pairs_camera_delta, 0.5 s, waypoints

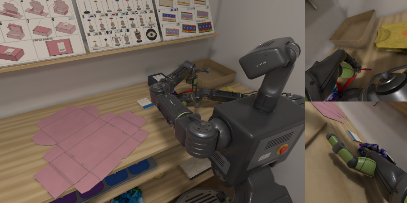R 152 49 1250, -30 67 67, -88 -46 7, 95, tips 120 35 37, 26 139 101, 4 150 106, -18 144 97, -24 37 55. L 270 -81 1234, 14 84 52, -27 54 -80, 0, tips 15 -40 125, 24 -50 126, 6 -48 126, -10 -43 56, -22 -41 51. Base. Camera 1466, 2 -82 -57

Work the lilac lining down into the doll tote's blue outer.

R: position x=+0 y=+0 z=+1 rotation rx=-0.3 ry=+0.2 rz=-0.3 grip=+1 index index_x=+0 index_y=+0 index_z=+0 middle middle_x=+0 middle_y=+0 middle_z=-1 ring ring_x=+0 ring_y=+0 ring_z=+0 little little_x=+0 little_y=+0 little_z=+0 | L: position x=+1 y=+0 z=+1 rotation rx=+0.1 ry=+0.0 rz=+0.0 thumb thumb_x=+5 thumb_y=-31 thumb_z=-17 index index_x=-5 index_y=+11 index_z=-6 middle middle_x=-1 middle_y=+12 middle_z=-10 ring ring_x=+0 ring_y=+1 ring_z=+2 little little_x=+1 little_y=+1 little_z=+1
